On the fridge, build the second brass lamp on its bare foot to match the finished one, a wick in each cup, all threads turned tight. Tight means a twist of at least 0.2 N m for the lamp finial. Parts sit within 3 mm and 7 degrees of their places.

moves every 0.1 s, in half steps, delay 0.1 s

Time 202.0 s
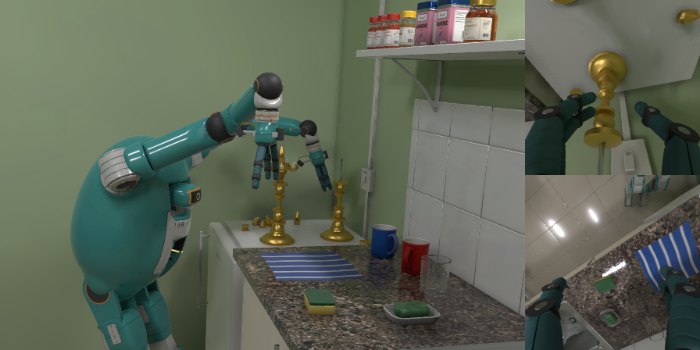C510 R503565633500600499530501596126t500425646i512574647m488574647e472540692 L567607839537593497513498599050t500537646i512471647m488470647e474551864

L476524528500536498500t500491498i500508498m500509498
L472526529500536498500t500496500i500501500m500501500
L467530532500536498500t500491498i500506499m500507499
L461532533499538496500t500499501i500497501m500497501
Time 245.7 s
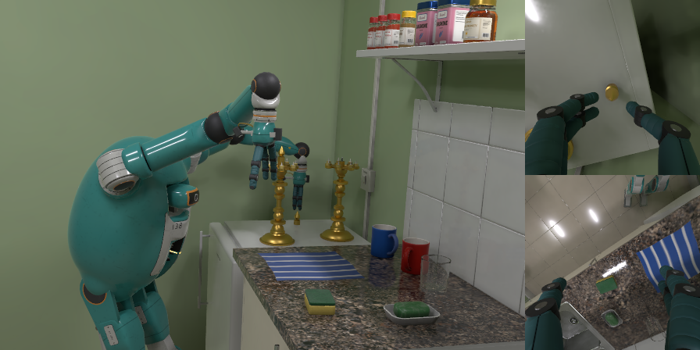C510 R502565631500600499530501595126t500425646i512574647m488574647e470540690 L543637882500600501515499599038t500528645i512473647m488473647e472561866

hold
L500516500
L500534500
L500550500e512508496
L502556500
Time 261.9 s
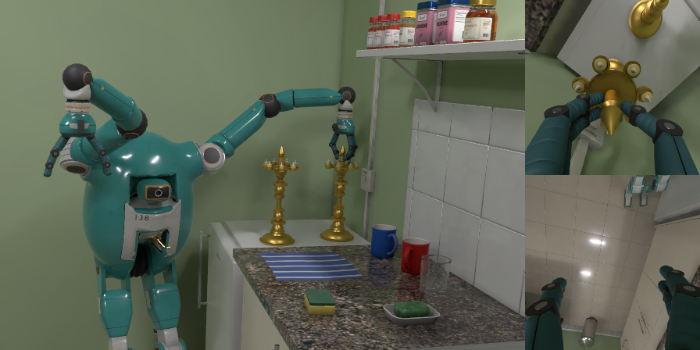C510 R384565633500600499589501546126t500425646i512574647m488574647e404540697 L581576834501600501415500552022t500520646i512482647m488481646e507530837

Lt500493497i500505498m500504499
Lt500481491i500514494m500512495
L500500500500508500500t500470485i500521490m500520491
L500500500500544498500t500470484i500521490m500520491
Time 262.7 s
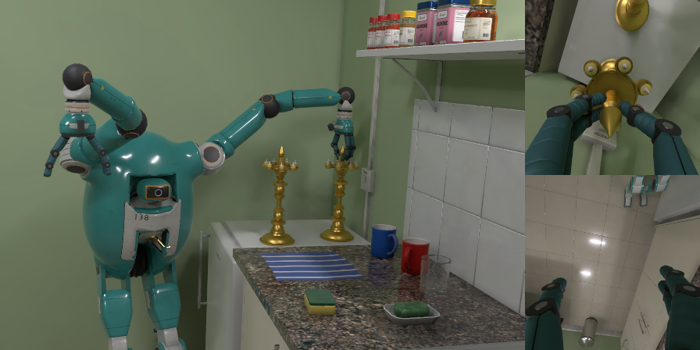C510 R384565633500600499589501546126t500425646i512574647m488574647e404540697 L581576834501600501458500591016t500517645i512484646m488484645e507532840

L502498498500606500500
L502498498500606500500
L502498498500606500500e508518509
L502498498500606500500t500473486i500521491m500520492
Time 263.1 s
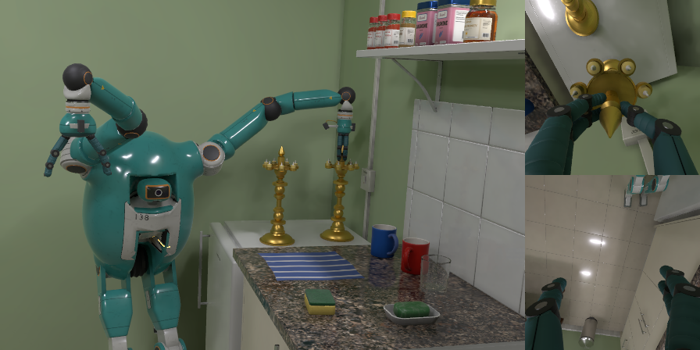C510 R384565633500600499589501546126t500425646i512574647m488574647e404540697 L581576834501600501537499593016t500517645i512484646m488483646e509535841

L500498498500608500500
L500498498500608500500
L500498498500606500500
L498498498500606498500
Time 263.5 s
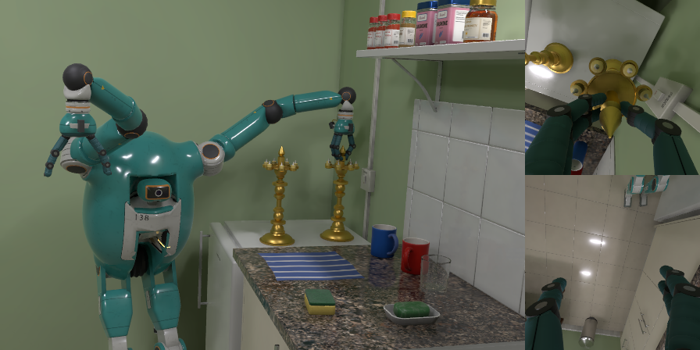C510 R384565633500600499589501546126t500425646i512574647m488574647e404540697 L582576834500600501593499537016t500517645i512484646m488483646e510537842

L498498498500606498500
L498498498502606500500
L498498498502606500500t500476488i500519492m500518492e505512505
L498498498500606500500t500475488
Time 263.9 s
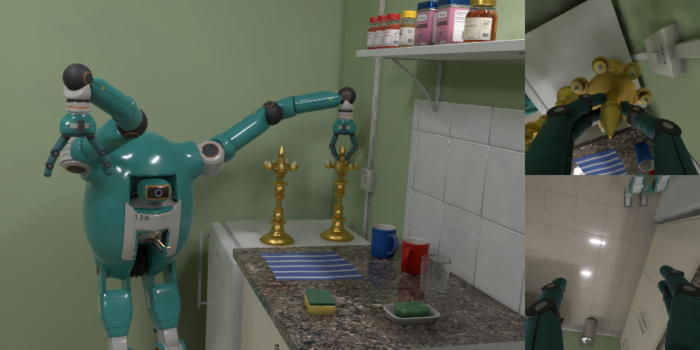C510 R384565633500600499589501546126t500425646i512574647m488574647e404540697 L582576834501600501591500459016t500517645i512484646m488483646e510539843

L496498501500606500500t500474487i500521491m500519492
L496498501500606500500
L496498501500606500500
L496498503500604500500
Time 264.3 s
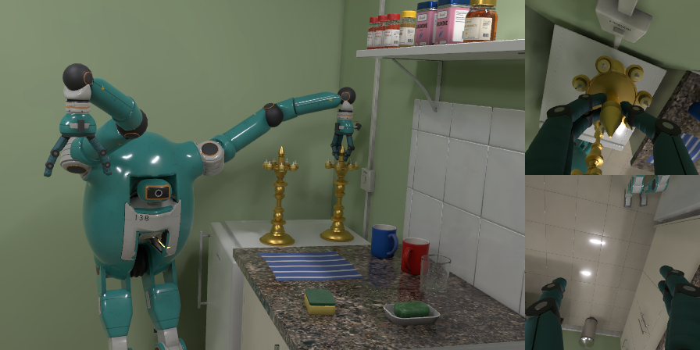C510 R384565633500600499589501546126t500425646i512574647m488574647e404540697 L581577833501600501533501406016t500517645i512484646m488483646e510540844

L498498502500604500500
L498498502500606500500
L498498502500606500500e503510506
L499498504500606500500
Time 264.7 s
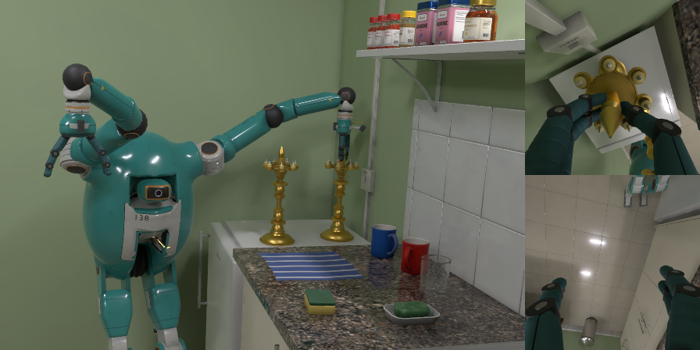C510 R384565633500600499589501546126t500425646i512574647m488574647e404540697 L581577833501600501455501411016t500517645i512484646m488483646e511542845

L499498504500606500500t500480491i500516494m500515494
L499498504500606500500t500493497i500505498m500505498
L501498504500598500500t500501500i500499500m500499500
L500498502500560500500t500502500i500498500m500498500
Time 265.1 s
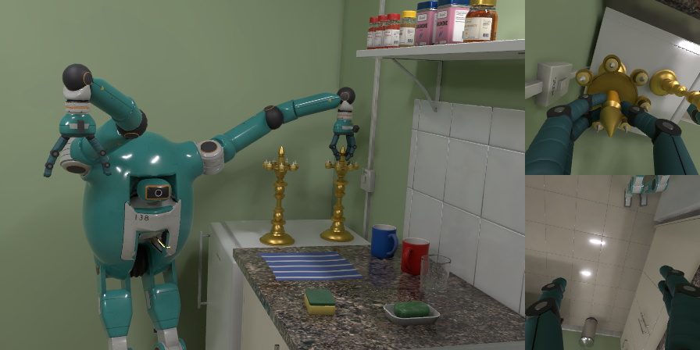C510 R384565633500600499589501546126t500425646i512574647m488574647e404540697 L581577834501600501405501470018t500518645i512483646m488483646e511542846

L500498502500522500500t500502500i500497500m500496500
Lt500502500i500497500
Lm500498500
L500502498500492500500
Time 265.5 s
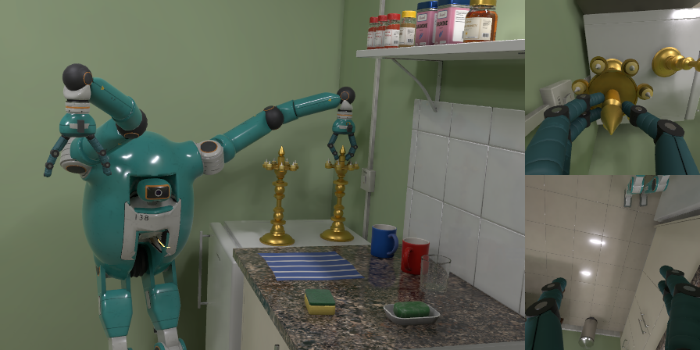C510 R384565633500600499589501546126t500425646i512574647m488574647e404540697 L581576834501600501401501488024t500521645i512480646m488480646e511542846

L500502498500454500500t500501500i500499500m500499500
L500500500500414500500t500501500i500498500e500502500
L500498500500398500500t500501500m500498501
L500500498500396500500t500501500
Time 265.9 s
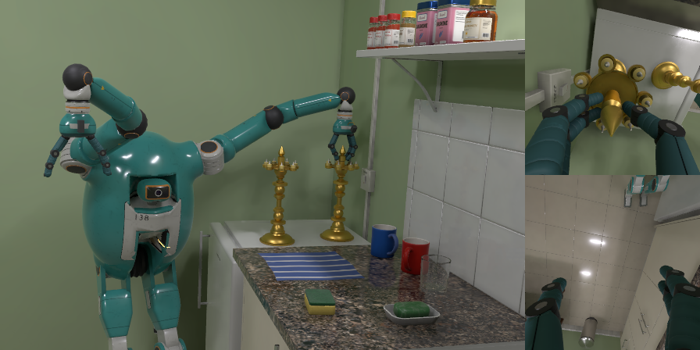C510 R384565633500600499589501546126t500425646i512574647m488574647e404540697 L581576834501600501415501447027t500523645i512478646m488479646e511542845

L500500498500394500500t500501500
L502500500500394500500
L502500500500394500500
L500500500500394500500e498498500
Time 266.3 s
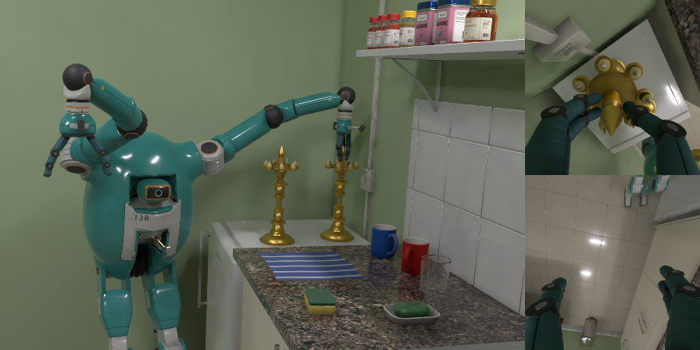C510 R384565633500600499589501546126t500425646i512574647m488574647e404540697 L581576834501600501480501402029t500523645i512478646m488477647e511541844

L500500500500394500500
L502500500500394500500
L502500500500394500500
L500500500500394500500
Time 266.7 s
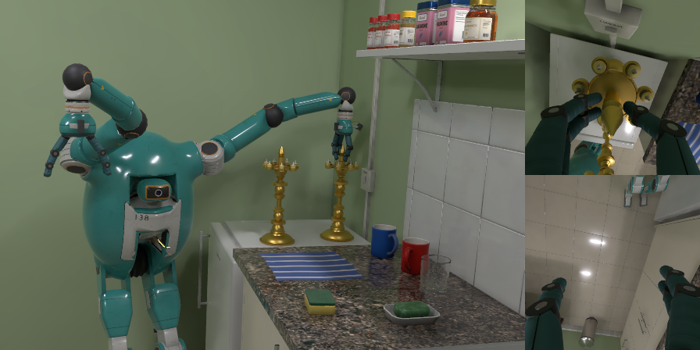C510 R384565633500600499589501546126t500425646i512574647m488574647e404540697 L581576834501600501557500418029t500524645i512478646m488477647e510539844

L500500500500394500500
L500500500500394500500e500496498
L502500502500394500500
L502500502500394500500
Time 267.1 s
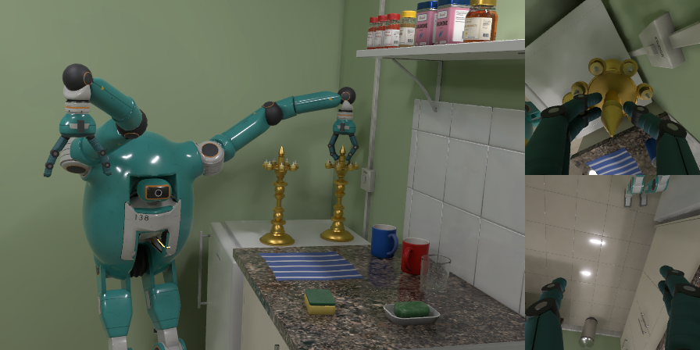C510 R384565633500600499589501546126t500425646i512574647m488574647e404540697 L581576834501600501599499484029t500524645i512477646m488477647e510538843

L500500500500394500500
L498500500500394500500
L498500502500394500500
L500500502500394500500e499496496
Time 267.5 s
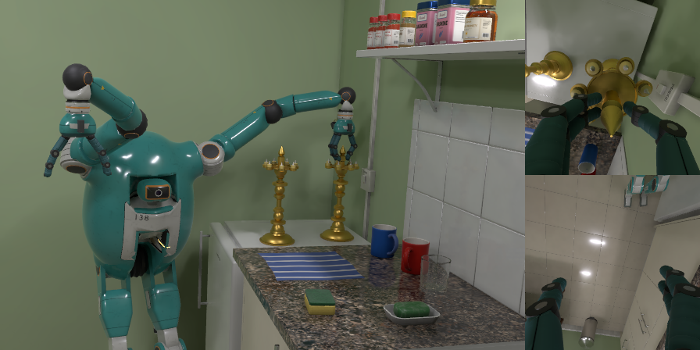C510 R384565633500600499589501546126t500425646i512574647m488574647e404540697 L582576834501600501580499560029t500524645i512477646m488477647e509535842

L500500500500394500500
L500500500500394500500
L498498500500394500500
L498500500500394500500
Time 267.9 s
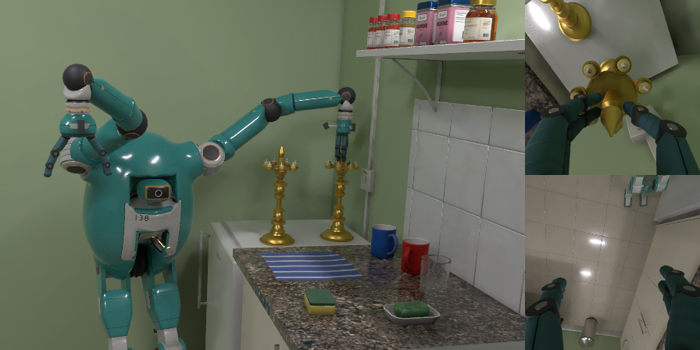C510 R384565633500600499589501546126t500425646i512574647m488574647e404540697 L581576834501600501512499599029t500524645i512477646m488477647e508533840

L498500500500394500500
L500500500498394500500t500496500i500504500m500505500e499492494
L500500500498394500500
L500500500500402500500t500496500i500505500m500505500
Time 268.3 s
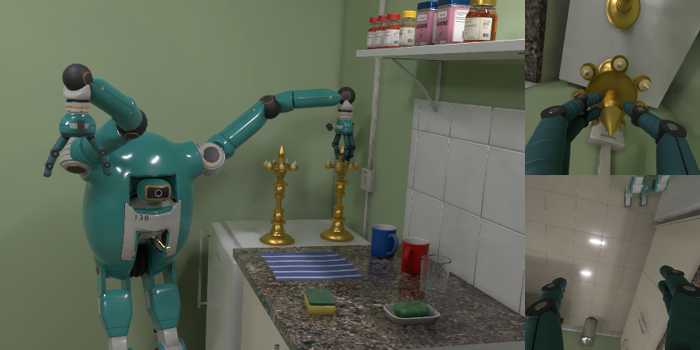C510 R384565633500600499589501546126t500425646i512574647m488574647e404540697 L581576834501600501436500577026t500522645i512479646m488479647e507531838

L500500500500440500500t500496500i500505500m500505500
L500500498500478500500t500494498i500504499m500505498
Lt500482492i500513495m500514494
Lt500471484i500521490m500522489
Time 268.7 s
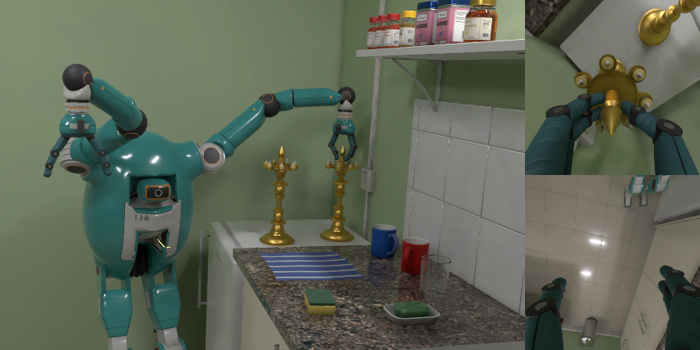C510 R384565633500600499589501546126t500425646i512574647m488574647e404540697 L581576834501600501412500548020t500519645i512482646m488483647e507530837

L500500500500508500500t500474486i500519491m500520491
L500498500500546500500t500479491i500515494m500515494
L500498500500586500500t500478490i500516494m500516494
L502498500500602500500m500517494
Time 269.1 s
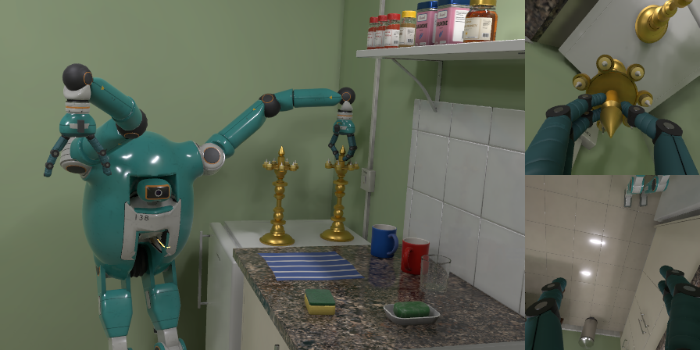C510 R384565633500600499589501546126t500425646i512574647m488574647e404540697 L581577834501600501426500567016t500518644i512484645m488484646e507531838

L502498500500606500500t500476489i500518493m500518493e506518513
L500498500500606500500t500473486i500520491m500521491
L500498500500606500500t500471484i500522490m500523489
L500498498500606500500t500470484i500523490
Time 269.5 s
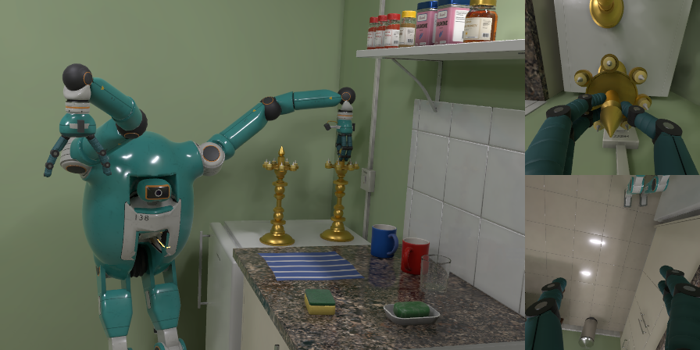C510 R384565633500600499589501546126t500425646i512574647m488574647e404540697 L581577834501600501497499600016t500517644i512484646m488484646e508534841

L500498498500606500500t500471484
L500498498500606500500t500473486i500521491m500521491
L500498498500606500500
L500498498500606500500t500472485i500522490m500522490
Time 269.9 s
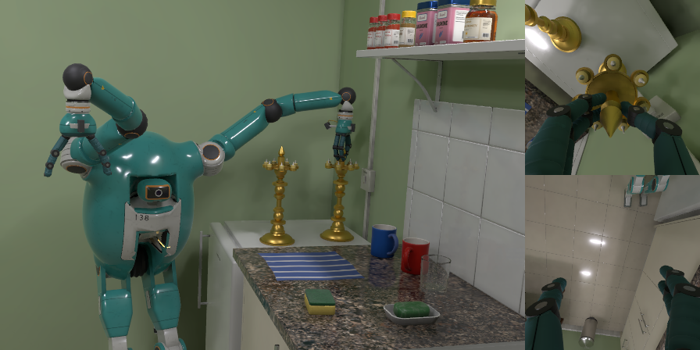C510 R384565633500600499589501546126t500425646i512574647m488574647e404540697 L582577834501600501570499571016t500517644i512484646m488485646e509536842

L500498498500606498500e504512510
L498498498500606498500
L498498500502606500500
L498498500502606500500
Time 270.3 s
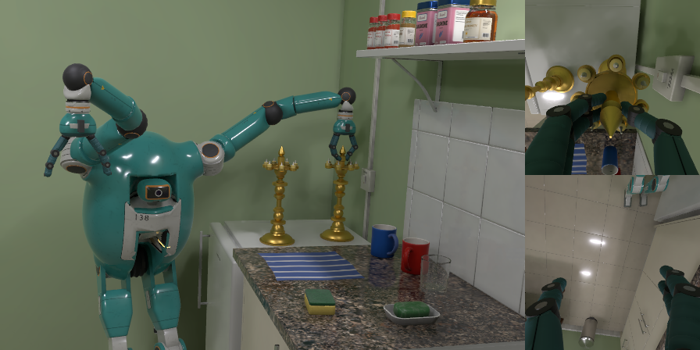C510 R384565633500600499589501546126t500425646i512574647m488574647e404540697 L582577834501600500600499499016t500517644i512484646m488485646e510538843

L498498500500606500500
L498498500500606500500
L498498500500606500500
L498498500500606500500e503512506
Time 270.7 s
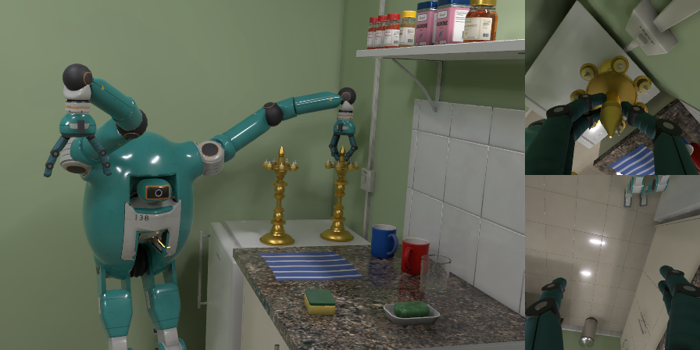C510 R384565633500600499589501546126t500425646i512574647m488574647e404540697 L582577834501600501568500427016t500517644i512484646m488485646e510539844

L498498500500606500500
L498498502500606500500
L498498502500606500500
L498498502500606500500t500475488i500519492m500519492
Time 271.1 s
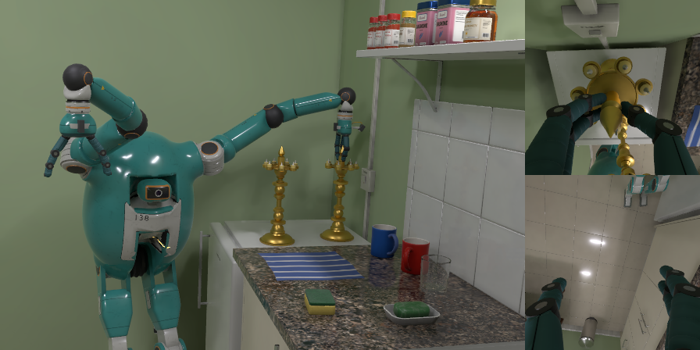C510 R384565633500600499589501546126t500425646i512574647m488574647e404540697 L581577834501600501494501400016t500517644i512484646m488485646e511541845

L498498502498606500500t500472486i500521491m500522491
L498498502498606500500
L500498502500606500500t500478490i500516493m500517493e503510504
L500498502500606500500t500492497i500506498m500506498
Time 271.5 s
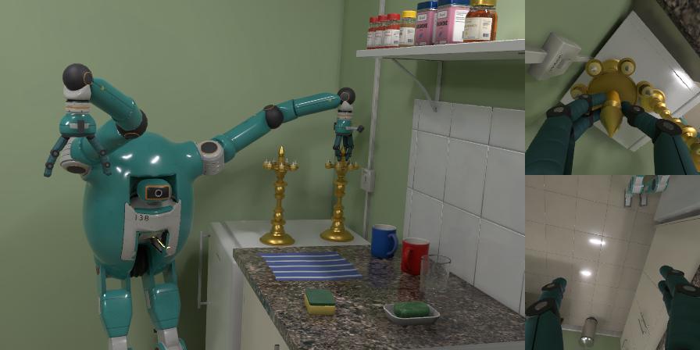C510 R384565633500600499589501546126t500425646i512574647m488574647e404540697 L581577834501600501424501435016t500518644i512484646m488485646e511542846

L500498502500600500500t500501500i500499500m500499500
L500498502500562500500t500502500i500498500m500498500
L500498500500522500500t500502500i500497500m500496500
hold
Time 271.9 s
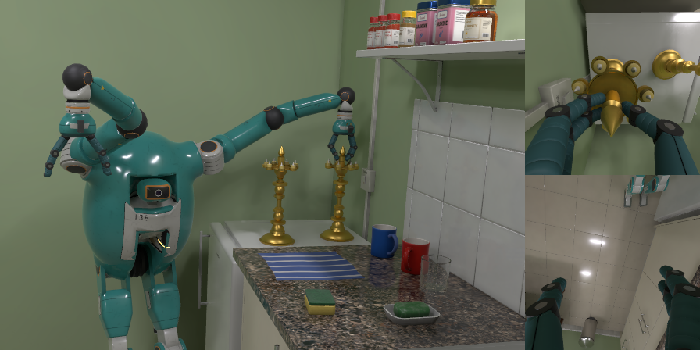C510 R384565633500600499589501546126t500425646i512574647m488574647e404540697 L581577834501600501401501487021t500521645i512482646m488483646e511543846

Lt500501500i500498500
L500502500500492500500
L500502500500454500500
L500500500500416500500i500499500m500498500
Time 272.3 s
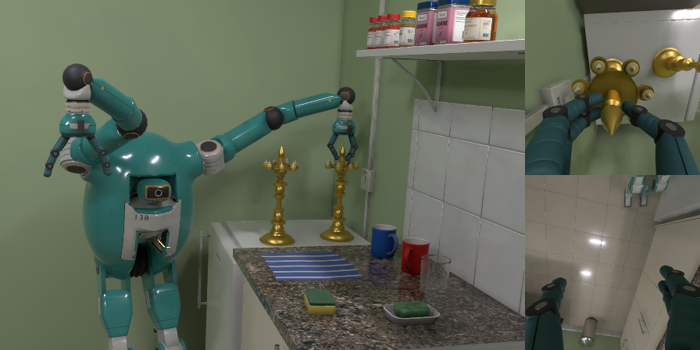C510 R384565633500600499589501546126t500425646i512574647m488574647e404540697 L581577834501600501402501480025t500522645i512480646m488480646e511543846

L500498498500398500500t500501500i500498500e500500498
L500500498500394500500m500498500
L500500498500394500500t500501500
L500498500500394500500t500501500m500499500
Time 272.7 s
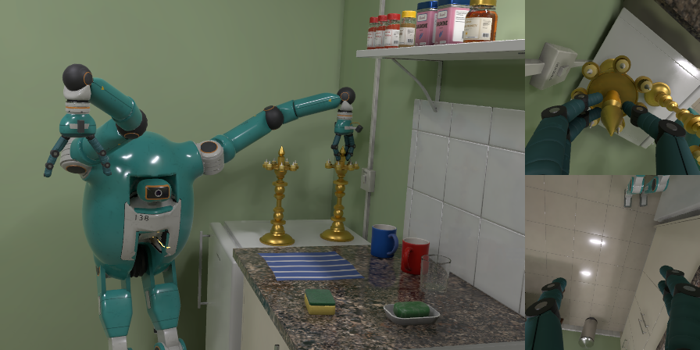C510 R384565633500600499589501546126t500425646i512574647m488574647e404540697 L581577834500600501443501418027t500523645i512478646m488478646e511542845

L502500500500394498500
L502500500500394500500
L500500500500394500500e500498498
L502500500500394500500
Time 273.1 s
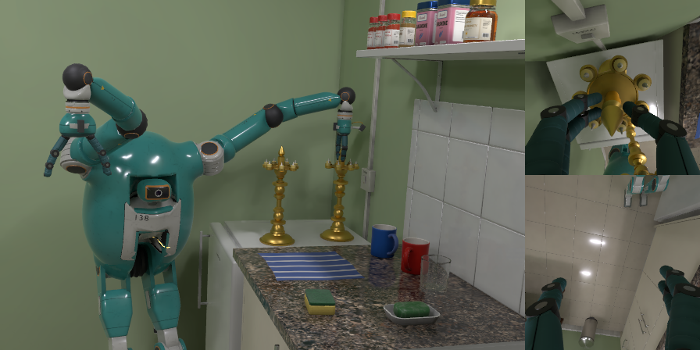C510 R384565633500600499589501546126t500425646i512574647m488574647e404540697 L581577834501600501520501402028t500523645i512478646m488478646e510540844

L502500500500394500500
L500500500500394500500
L500500500500394500500
L500500500500394500500
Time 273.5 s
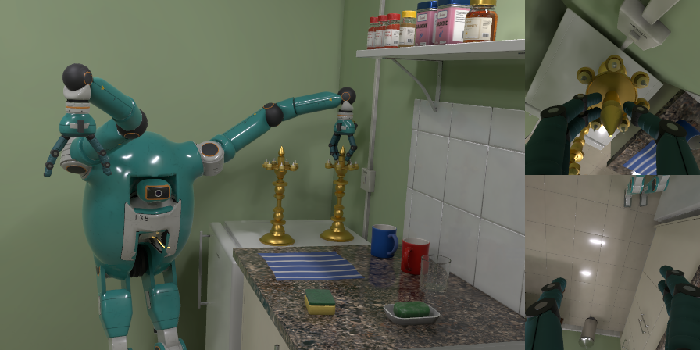C510 R384565633500600499589501546126t500425646i512574647m488574647e404540697 L581577834501600501585500447028t500523645i512478646m488478646e510539843

L500500502500394500500e498496500
L500500502500394500500
L500502502500394500500
L500502500500394500500
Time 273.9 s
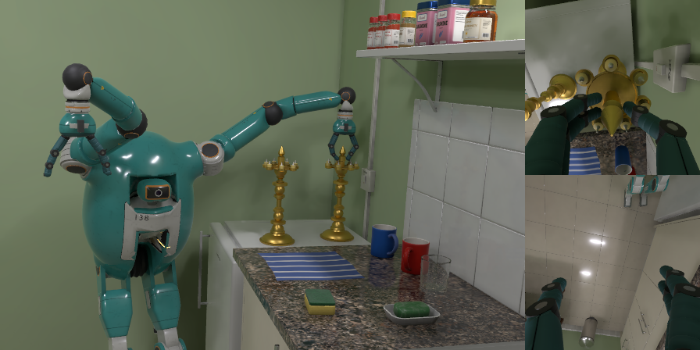C510 R384565633500600499589501546126t500425646i512574647m488574647e404540697 L582577834501600501597499524028t500523645i512478646m488478646e509537843

L500500500500394500500
L500498500500394500500
L500498502500396500500e499496496
L500500502500396500500
